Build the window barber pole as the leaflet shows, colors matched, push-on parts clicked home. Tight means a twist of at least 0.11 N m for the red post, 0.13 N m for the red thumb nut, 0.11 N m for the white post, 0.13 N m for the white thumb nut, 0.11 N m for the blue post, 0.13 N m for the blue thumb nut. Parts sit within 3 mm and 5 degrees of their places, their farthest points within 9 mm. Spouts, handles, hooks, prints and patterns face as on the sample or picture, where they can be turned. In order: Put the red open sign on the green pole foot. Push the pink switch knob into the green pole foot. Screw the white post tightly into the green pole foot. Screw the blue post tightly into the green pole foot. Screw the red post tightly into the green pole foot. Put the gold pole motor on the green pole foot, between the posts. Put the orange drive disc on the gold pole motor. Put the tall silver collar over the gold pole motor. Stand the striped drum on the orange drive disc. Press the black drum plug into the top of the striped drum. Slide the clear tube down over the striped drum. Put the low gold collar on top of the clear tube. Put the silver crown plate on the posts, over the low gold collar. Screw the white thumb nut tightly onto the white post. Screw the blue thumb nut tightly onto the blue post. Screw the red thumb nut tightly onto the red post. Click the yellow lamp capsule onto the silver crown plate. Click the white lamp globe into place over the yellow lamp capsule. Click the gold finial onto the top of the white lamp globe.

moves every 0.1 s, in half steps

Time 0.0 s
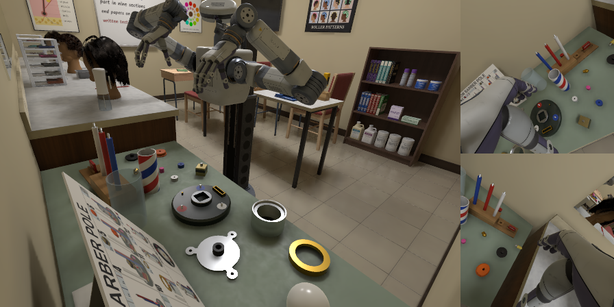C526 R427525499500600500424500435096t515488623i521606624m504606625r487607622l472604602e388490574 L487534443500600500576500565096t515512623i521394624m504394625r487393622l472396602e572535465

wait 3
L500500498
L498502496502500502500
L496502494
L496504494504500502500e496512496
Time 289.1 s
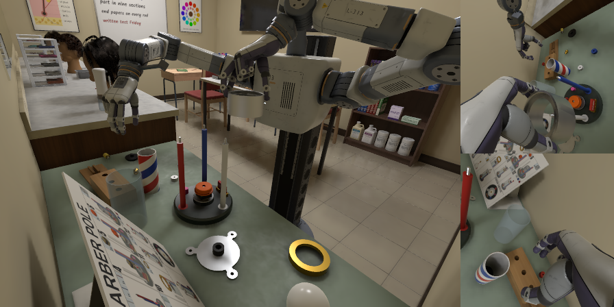C526 R427561417499600500481500402062t515508624i524585626m506585625r490540566l479540559e434510523 L511529402496596473599500483089t515504625i524400626m506402625r490458556l478459551e610499371

L400518493500480500500e404478505
L400546483500482500500e408496503
L411560480500486500500e422510502
L424566482500488502500e432518500
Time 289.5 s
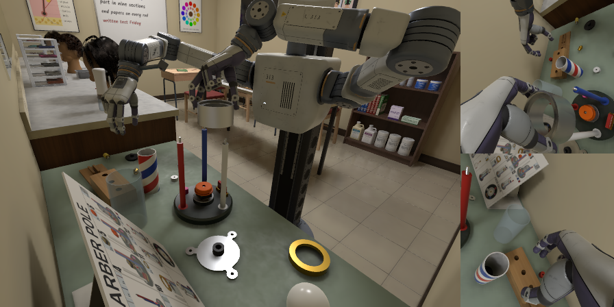C526 R427561417499600500481500402062t515508624i524585626m506585625r490540566l479540559e434510523 L492538399500596473600499496089t515504625i524400626m506402625r490458556l478459551e591497372

L444570486500492502500e450522499
L470572491
L488576496498498500500
L498574500
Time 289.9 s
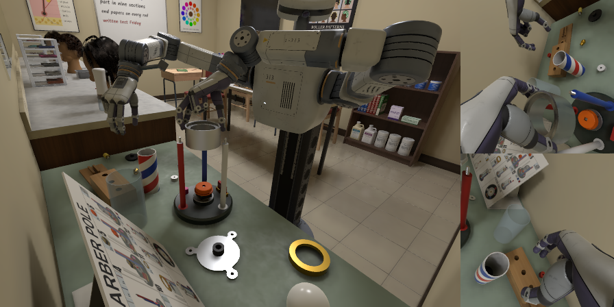C526 R427561417499600500481500402062t515508624i524585626m506585625r490540566l479540559e434510523 L486553398501596473600499499089t515504625i524400626m506402625r490458556l478459551e583502371

L500574500
L500572500
L500572500e492532492
L502576502e492534492
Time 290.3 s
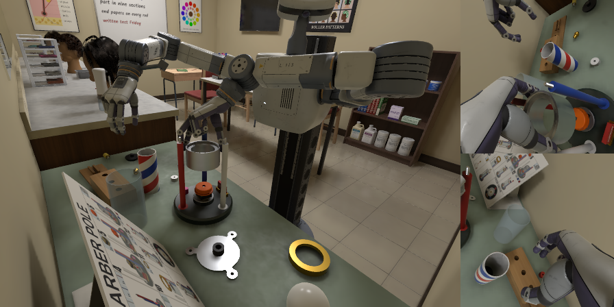C526 R427561417499600500481500402062t515508624i524585626m506585625r490540566l479540559e434510523 L486566398501596473600499499089t515504625i524400626m506402625r490458556l478459551e581509369

L502574502e492536492
L502572502e490538494
L500572500e492538494
L500572500e492542494
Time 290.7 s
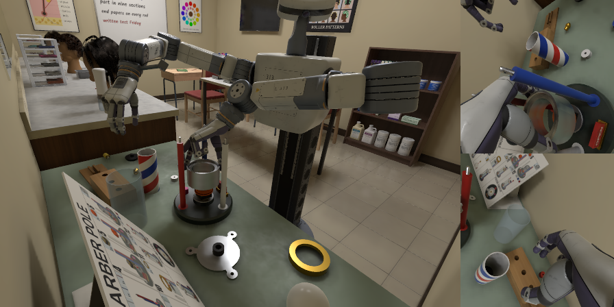C526 R427561417499600500481500402062t515508624i524585626m506585625r490540566l479540559e434510524 L486583398501596473600499499089t515504625i524400626m506402625r490458556l478459551e579517368

L500566500e492538496
L500550502e492530498
L500532500e494520500
L500512500500500502500e502506498
